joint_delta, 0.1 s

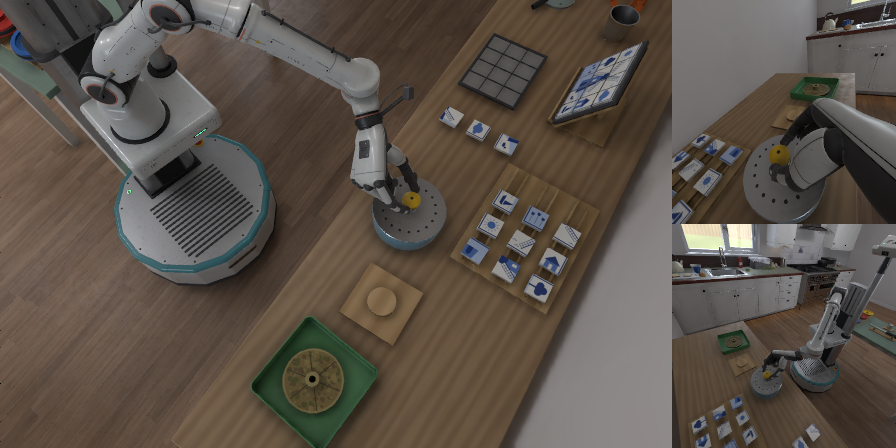R joints -39 40 81 -84 62 146, 781 340 120, 64 25 -72, 37 -93 0, 23, tips 22 36 176, 22 96 178, 9 64 89, -15 61 80, -31 59 72. Torso joints 418. Camera 1050 -104 1092, -32 25 -91, 68 74 -3

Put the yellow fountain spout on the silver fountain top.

R500500500500500500504t500498500i500503500m500500500r500500500l501500500
